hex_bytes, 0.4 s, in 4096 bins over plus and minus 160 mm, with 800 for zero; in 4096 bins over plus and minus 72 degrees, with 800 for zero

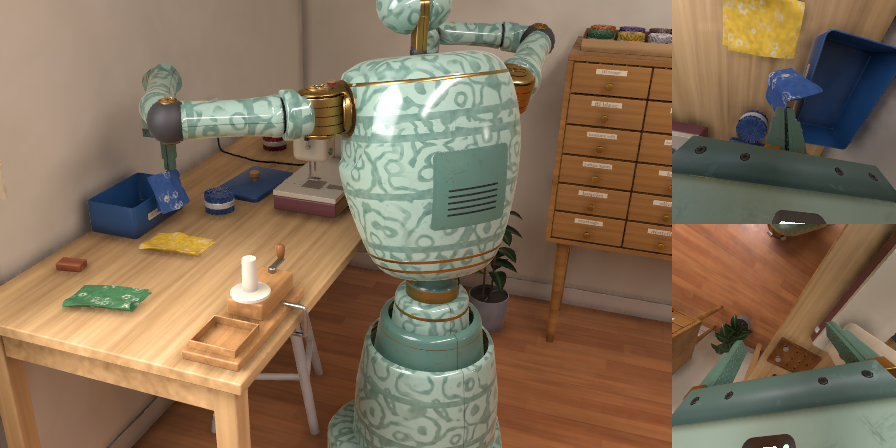R 251 576 2073, 0 100 0, -92 0 -39, 110. L -412 640 1768, 0 100 0, -93 0 37, 2. Base. Camera 804, 0 41 91, 100 0 0

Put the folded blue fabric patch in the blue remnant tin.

80080080080080080000084B9DCA22800800800FF9800800800
